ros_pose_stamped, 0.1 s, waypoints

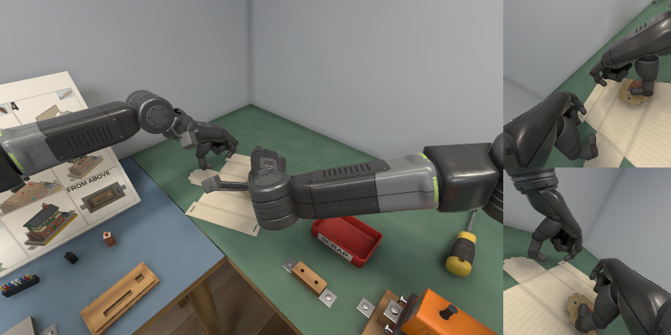R 601 34 22, 47 17 -87, 88 -6 47, 32, tips 15 15 109, 16 80 110, 6 44 74, -10 40 66, -21 39 60. L 640 125 33, 10 -9 -99, -68 72 -13, 25, tips 16 -19 112, 16 -74 113, 6 -44 73, -10 -40 65, -21 -39 58. Base. Head 4 30. Camera 169 7 411, 77 6 -64, 7 -100 -1
right_pose: {position: {x: 0.6009, y: 0.0341, z: 0.0223}, orientation: {x: 0.689, y: 0.677, z: 0.234, w: 0.109}}
right_gripper: {position: 0.0318}
right_thumb: {thumb_x: 0.0151, thumb_y: 0.0149, thumb_z: 0.1086}
right_index: {index_x: 0.0156, index_y: 0.0799, index_z: 0.1099}
right_middle: {middle_x: 0.0063, middle_y: 0.0436, middle_z: 0.0743}
right_ring: {ring_x: -0.0097, ring_y: 0.0401, ring_z: 0.0660}
right_little: {little_x: -0.0214, little_y: 0.0392, little_z: 0.0595}
left_pose: {position: {x: 0.6404, y: 0.1250, z: 0.0328}, orientation: {x: -0.370, y: 0.927, z: -0.060, w: 0.029}}
left_gripper: {position: 0.0247}
left_thumb: {thumb_x: 0.0159, thumb_y: -0.0194, thumb_z: 0.1119}
left_index: {index_x: 0.0162, index_y: -0.0744, index_z: 0.1135}
left_middle: {middle_x: 0.0064, middle_y: -0.0438, middle_z: 0.0732}
left_ring: {ring_x: -0.0099, ring_y: -0.0401, ring_z: 0.0648}
left_little: {little_x: -0.0213, little_y: -0.0390, little_z: 0.0584}
base: {forward: 0.0000, left: 0.0000, turn_left: 0.000}
head: {pan: 0.070, tilt: 0.525}

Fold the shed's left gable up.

right_pose: {position: {x: 0.6009, y: 0.0342, z: 0.0183}, orientation: {x: 0.689, y: 0.676, z: 0.236, w: 0.113}}
right_gripper: {position: 0.0347}
right_thumb: {thumb_x: 0.0161, thumb_y: 0.0120, thumb_z: 0.1087}
right_index: {index_x: 0.0158, index_y: 0.0792, index_z: 0.1096}
right_middle: {middle_x: 0.0063, middle_y: 0.0438, middle_z: 0.0738}
right_ring: {ring_x: -0.0097, ring_y: 0.0401, ring_z: 0.0661}
right_little: {little_x: -0.0220, little_y: 0.0391, little_z: 0.0596}
left_pose: {position: {x: 0.6340, y: 0.1446, z: 0.0328}, orientation: {x: -0.314, y: 0.947, z: -0.049, w: 0.043}}
left_gripper: {position: 0.0081}
left_thumb: {thumb_x: 0.0159, thumb_y: -0.0247, thumb_z: 0.1070}
left_index: {index_x: 0.0167, index_y: -0.0692, index_z: 0.1088}
left_middle: {middle_x: 0.0060, middle_y: -0.0439, middle_z: 0.0711}
left_ring: {ring_x: -0.0100, ring_y: -0.0402, ring_z: 0.0645}
left_little: {little_x: -0.0212, little_y: -0.0395, little_z: 0.0573}
base: {forward: -0.0001, left: 0.0002, turn_left: 0.000}
head: {pan: 0.068, tilt: 0.507}
